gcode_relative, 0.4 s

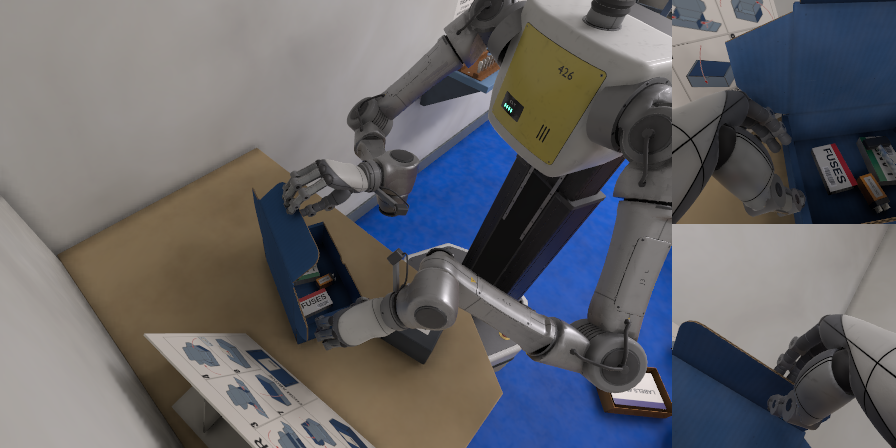R 672 43 264, 87 5 -50, 50 2 87, 18, tips 16 34 134, 26 69 135, 6 67 135, -11 68 131. L 637 198 93, 2 -54 -84, -98 -17 9, 54, tips 13 -15 135, 25 -86 135, 7 -85 136, -11 -86 131. Base. Camera 799 522 814, -26 -59 -77, -93 36 4

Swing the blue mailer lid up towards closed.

T1 G91 G1 X-27.9 Y-24.9 Z22.0 A-2.2 B4.2 C5.3 S28.5
T1 M100 (thumb) -1.0 -4.2 -0.1
T1 M100 (index) -0.4 1.6 0.0
T1 M100 (middle) 0.0 4.0 -0.2
T1 M100 (ring) 0.0 2.7 0.2
T2 G91 G1 X-2.0 Y21.5 Z32.5 A-0.9 B-0.6 C0.4 S52.1
T2 M100 (index) 0.1 1.3 -0.1
T2 M100 (middle) 0.0 0.9 0.0
T2 M100 (ring) 0.0 1.2 0.0
